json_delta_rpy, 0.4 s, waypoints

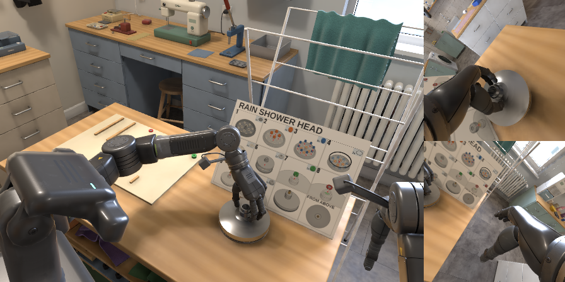R 557 -277 254, 0 0 -100, 97 24 0, 96, tips 15 -12 123, 21 106 124, 4 106 125, -13 107 122, -28 104 102. L 571 46 58, 2 0 -100, 6 100 0, 50, tips 16 -14 124, 24 -79 125, 6 -79 125, -10 -41 64, -22 -40 58. Base. Camera 61 -323 748, 57 58 -58, 73 -68 3

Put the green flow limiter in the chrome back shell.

{"right": {"position": {"x": 0.1, "y": 0.0, "z": -0.3}, "rotation": {"roll": -0.1, "pitch": 0.0, "yaw": 0.0}}, "left": {"position": {"x": -0.7, "y": 0.1, "z": 32.0}, "rotation": {"roll": 0.1, "pitch": 1.2, "yaw": 0.0}, "thumb": {"thumb_x": -0.2, "thumb_y": -0.1, "thumb_z": 0.0}, "index": {"index_x": 0.0, "index_y": -0.2, "index_z": 0.0}, "middle": {"middle_x": 0.0, "middle_y": -0.2, "middle_z": 0.0}, "ring": {"ring_x": 0.0, "ring_y": 1.2, "ring_z": 2.0}, "little": {"little_x": 0.6, "little_y": 1.2, "little_z": 2.1}}, "base": {"forward": -0.1, "left": -0.1, "turn_left": 0.0}}
